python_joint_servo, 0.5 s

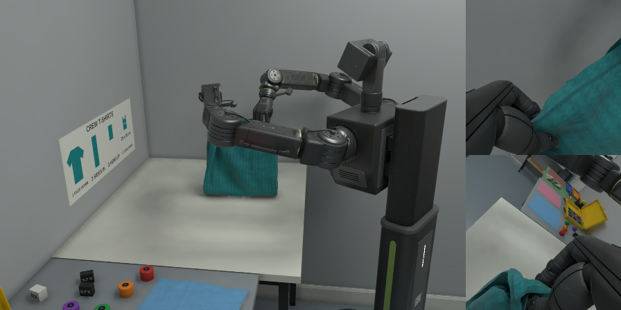R joints 104 24 -87 87 132 -72 -50, 457 30 282, -2 4 -100, -37 93 5, 3, tips 12 19 104, 17 34 102, 3 35 104, -11 38 102, -23 40 92. L joints 105 42 -94 85 104 -51 -5, 621 123 283, 12 -12 -99, -68 71 -17, 1, tips 12 -29 105, 17 -43 106, 4 -42 107, -11 -39 102, -24 -40 92. Torso joints 653. Base. Camera -593 1302 775, 65 -68 -34, -73 -69 -3
right.servo_j([1.810, 0.423, -1.521, 1.523, 2.297, -1.257, -0.868])
right.gripper.move(0.003)
right.move_thumb(0.012, 0.019, 0.104)
right.move_index(0.017, 0.034, 0.102)
right.move_middle(0.003, 0.035, 0.104)
right.move_ring(-0.011, 0.038, 0.102)
right.move_little(-0.023, 0.040, 0.092)
left.servo_j([1.841, 0.741, -1.635, 1.479, 1.816, -0.888, -0.082])
left.gripper.move(0.001)
left.move_thumb(0.012, -0.029, 0.105)
left.move_index(0.017, -0.043, 0.106)
left.move_middle(0.004, -0.042, 0.107)
left.move_ring(-0.011, -0.039, 0.102)
left.move_little(-0.024, -0.040, 0.092)
torso.move(0.653)
base.move(0.000, 0.000, 0.000)

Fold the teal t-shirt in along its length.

right.servo_j([1.777, 0.298, -1.583, 1.598, 2.194, -1.140, -0.777])
right.gripper.move(0.000)
right.move_thumb(0.015, 0.048, 0.093)
right.move_index(0.015, 0.021, 0.095)
right.move_middle(0.005, 0.030, 0.100)
right.move_little(-0.023, 0.041, 0.092)
left.servo_j([1.721, 0.982, -1.616, 1.680, 1.828, -0.765, -0.218])
left.gripper.move(0.000)
left.move_thumb(0.017, -0.065, 0.086)
left.move_index(0.016, -0.024, 0.096)
left.move_middle(0.004, -0.029, 0.100)
left.move_ring(-0.010, -0.038, 0.103)
left.move_little(-0.023, -0.040, 0.092)
